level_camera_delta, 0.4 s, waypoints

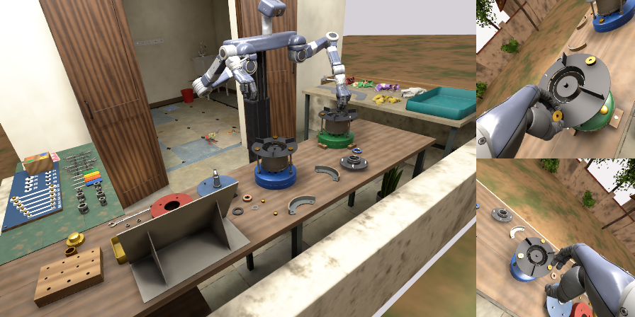R 18 357 1325, 0 100 0, 62 0 -78, 38, tips 15 20 125, 24 73 125, 6 73 126, -10 40 66, -21 39 60. L 610 574 1681, 0 100 1, -6 -1 100, 16, tips 15 -31 124, 24 -62 126, 6 -62 126, -11 -43 56, -22 -42 51. Base. Camera 782, -4 47 88, 100 9 0

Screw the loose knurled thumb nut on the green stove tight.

R500500500500500500501t500500500i500500500m500500500l500500500 L500499500500507500485t501475490i498513495m499514493r500500500l500500500 B500500500
